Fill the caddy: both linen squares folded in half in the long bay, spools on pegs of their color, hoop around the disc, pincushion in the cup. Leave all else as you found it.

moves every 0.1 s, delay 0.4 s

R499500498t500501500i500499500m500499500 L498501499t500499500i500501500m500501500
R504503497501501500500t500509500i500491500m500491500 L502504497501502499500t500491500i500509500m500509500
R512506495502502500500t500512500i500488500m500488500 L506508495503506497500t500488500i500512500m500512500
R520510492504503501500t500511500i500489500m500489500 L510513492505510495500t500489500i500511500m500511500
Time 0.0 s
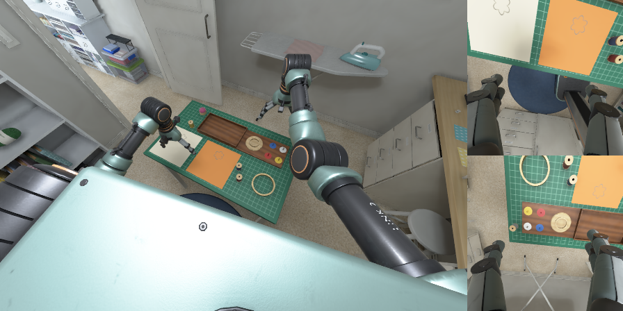C561 R551631373500600500405500532126t500425646i512574647m488574647e549582292 L438652347500600500595500468126t500575645i512426647m488426647e398610279 E518561

R527512491505504501500t500508499i500490499m500490499 L514517490507513494500t500491500i500511500m500511500
R531515490506504502500t500507500i500489500m500489500 L518520488508515493500t500493500i500511500m500511500
R536518489507505502500t500506500i500489500m500489500 L520521488509516493500t500494500i500511500m500511500
R537520488508506502500t500506500i500488500m500488500 L520520489509516494500t500494500i500511500m500511500
R536521488508507502500t500507500i500489500m500489500 L520519489509516494500t500494500i500511500m500511500
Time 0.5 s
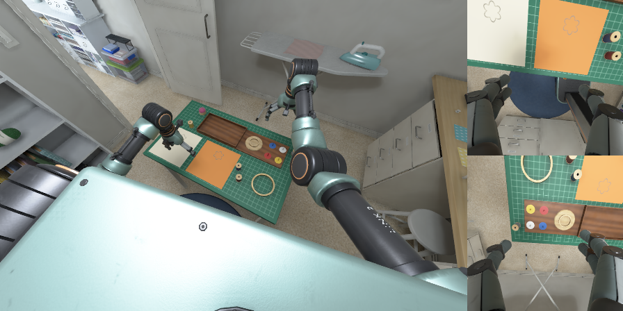C561 R557634371499600504407498535107t500437646i512561647m488561647e550587290 L441655345505600504591498459108t500563646i512438647m488438647e397611275 E518561

R533522486509507503500t500507500i500489500m500489500 L519518489510515494500t500493500i500511500m500511500
R531523484510507503500t500508500i500488500m500488500 L518518489511515495500t500492500i500511500m500511500
R527524481511508504500t500509500i500488500m500488500 L518517488511515495500t500491500i500512500m500512500
R520523480511508504500t500509500i500495500m500495500 L518515487511515495500t500491500i500506500m500506500
R513523478510509505500t500509500i500495500m500495500 L518514487512515496500t500491500i500505500m500505500
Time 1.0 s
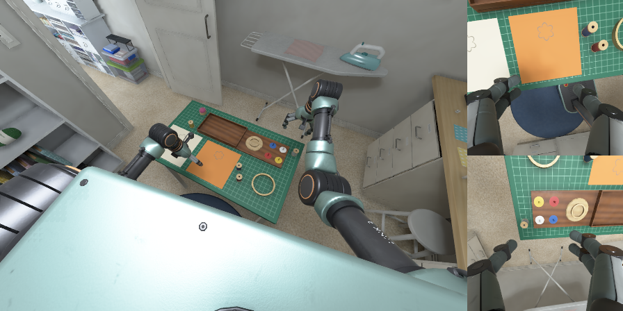C561 R575643366496598517411489544081t500447646i512545647m488545647e559602280 L452665340519597516575496434082t500553646i512455647m488455647e399615263 E518561

R506522478510508505500t500509500 L517514488513515497500t500491500i500504500m500504500
R502523477511508506500t500503499i500496499m500496499 L517515488513515497500t500500499i500502500m500502500
R497522476511508506500t500514497i500487497m500487497 L517514487513514497500t500491498i500510498m500510498
R492520475511508507500t500505500i500499500m500499500 L517512487513513497500t500496500i500501500m500501500
R487520474511508507500t500502500i500500501m500500501 L517511487514513498500t500495500
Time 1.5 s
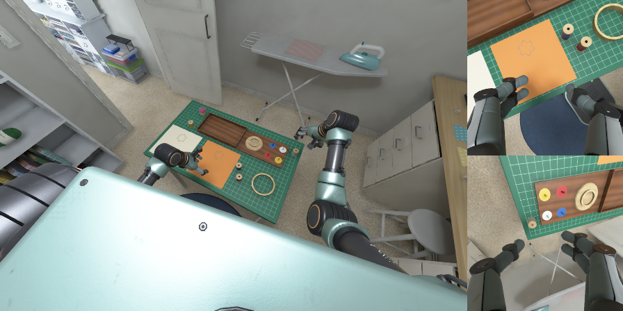C561 R587655357492593536420473553057t500459646i512533647m488533647e566616263 L463673335532590529555507417058t500541646i512466647m488466647e404618249 E518561

R483519473511508507500t500499501i500506501m500506501 L516511487514513498500t500496500i500501500m500501500
R479518472510507507500 L516511486515513499500t500498500i500498500m500498500
R476517473510506507500i500502500m500502500 L515510486515512499500i500499500m500499500
R473517472510507508500 L515509485515512499500
R470516470511507509500 L515509485516512499500
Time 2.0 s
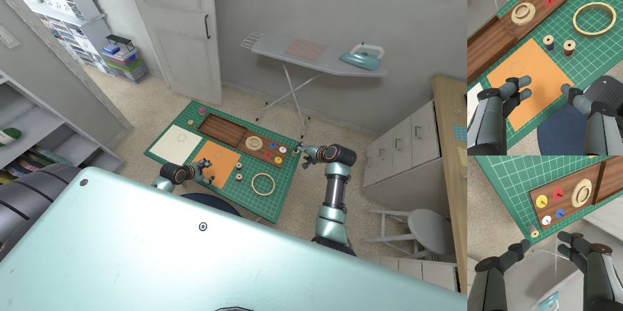C561 R583666345489583555432453556044t500468645i512529647m488529647e565627240 L473679329545580540534526410047t500534645i512470647m488470647e412619235 E518561

R469515469511506509500 L515508484516512500500
R470514469510505508500 L514508484516511501500
R470514469510505509500 L514507484517511501500
R471512470509505509500 L513507484517510500500
R471512469509505509500 L513506483517509501500
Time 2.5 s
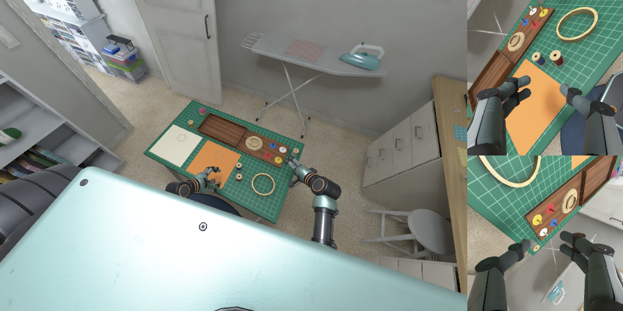C561 R571673331486569571447434553046t500468645i512531647m488531647e554629216 L481683322555567549515550415046t500532645i512469647m488469647e421618224 E518561

R472511469509504508500 L512506483517509501500
R473511469509504508500 L511505483517509501500
R475511468509503509500 L511505483517508502500
R477510467509503510500 L510505483517507502500
R479510466510503510500 L510505482518506502500
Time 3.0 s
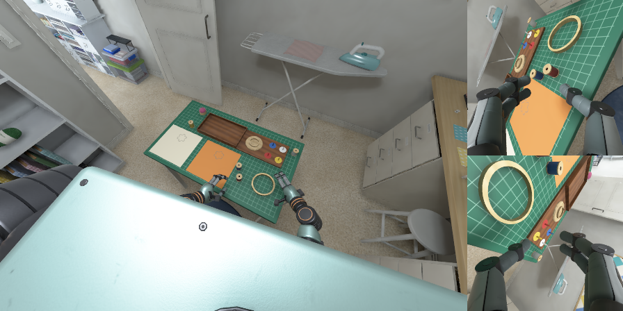C561 R556679316483554583463419545046t500468645i512531647m488531647e541624197 L489685314563552557501573431046t500532645i512469647m488469647e429616216 E518561

R481509466510503510500 L509504481518506502500
R484509466509503509500 L508504481518506502500
R487508468509502509500 L508503481518505502500
R490507471509502508500 L507503482517504502500
R493506475507502507500 L506503485514503502500
